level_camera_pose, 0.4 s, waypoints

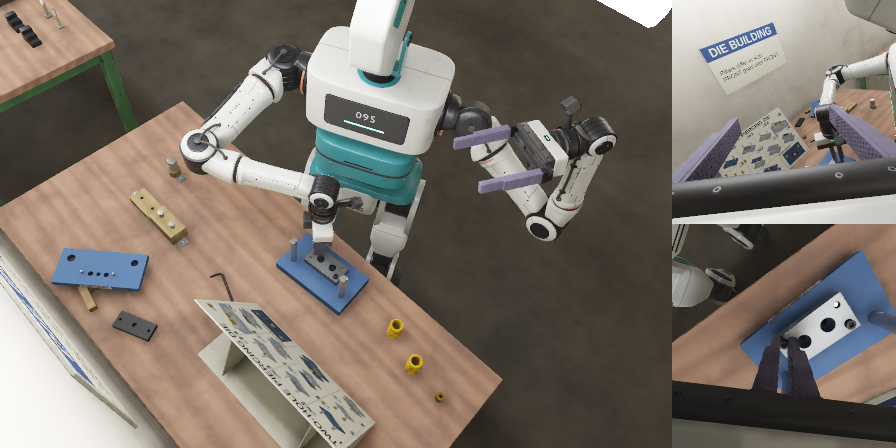R 40 1226 704, -2 100 0, 8 0 -100, 12. L 328 793 659, -97 15 -21, -17 22 96, 128. Base. Camera 1283, 6 84 54, 100 -7 0
R510806426498600500508500400012 L582698415403515479483522596128 B500500500

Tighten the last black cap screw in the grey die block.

R510806426499600500430499429000
